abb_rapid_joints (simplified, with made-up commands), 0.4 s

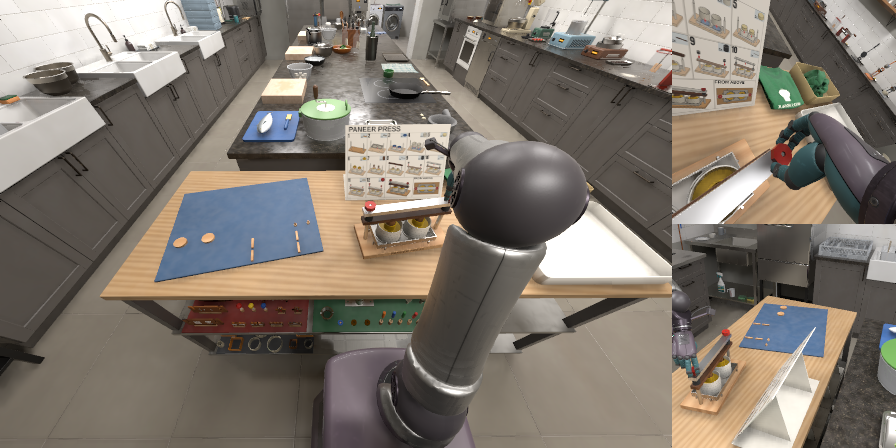R joints 7 21 -15 90 -18 38 41, 573 -219 1038, 1 2 -100, 65 -76 -1, 25, tips 16 26 124, 24 66 125, 3 66 125, -10 42 56, -22 42 51. Torso joints 627. Base. Head 0 48. Camera 22 153 1511, 67 0 -74, 0 -100 0
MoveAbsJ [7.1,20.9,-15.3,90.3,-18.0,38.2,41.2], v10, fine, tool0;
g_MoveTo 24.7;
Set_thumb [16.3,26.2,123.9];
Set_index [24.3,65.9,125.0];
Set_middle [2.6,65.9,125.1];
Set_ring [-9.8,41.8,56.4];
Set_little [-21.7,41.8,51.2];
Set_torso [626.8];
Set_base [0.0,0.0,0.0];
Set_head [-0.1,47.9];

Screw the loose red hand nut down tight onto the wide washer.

MoveAbsJ [-6.6,37.8,-30.9,68.7,-19.1,77.5,93.1], v300, fine, tool0;
g_MoveTo 9.9;
Set_thumb [20.2,64.0,107.1];
Set_index [21.3,46.2,117.8];
Set_middle [4.7,43.8,114.5];
Set_ring [-9.9,42.4,55.7];
Set_little [-21.3,41.7,51.4];
Set_base [-0.1,0.1,0.0];
